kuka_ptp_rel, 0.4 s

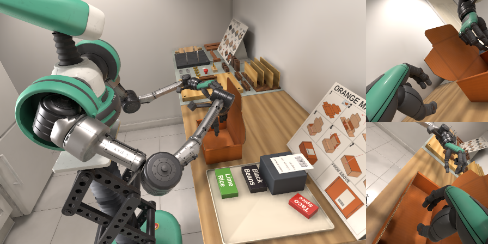R joints 56 24 -57 90 77 -73 -36, 460 28 988, 0 0 -100, 4 100 0, 35, tips 15 22 124, 23 73 126, 7 72 125, -10 41 63, -22 39 57. L joints 9 24 16 84 105 -65 -80, 528 281 989, 52 -58 -63, -43 47 -78, 36, tips 15 -22 124, 24 -72 125, 6 -73 125, -10 -40 66, -21 -39 59. Torso joints 349. Base. Camera 321 -757 1549, 1 84 -54, 99 -9 -12

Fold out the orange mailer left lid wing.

R: PTP_REL {A1 -4.85, A2 -2.62, A3 -2.80, A4 -4.80, A5 -4.33, A6 6.67, A7 -1.93}
R: GRIP(36.1)
R: SET_ring({ring_x 0.0, ring_y -1.0, ring_z 1.4})
R: SET_little({little_x 0.8, little_y -0.1, little_z 2.0})
L: PTP_REL {A1 3.23, A2 -1.42, A3 -2.67, A4 -2.35, A5 -1.77, A6 1.66, A7 -0.24}
L: GRIP(36.3)
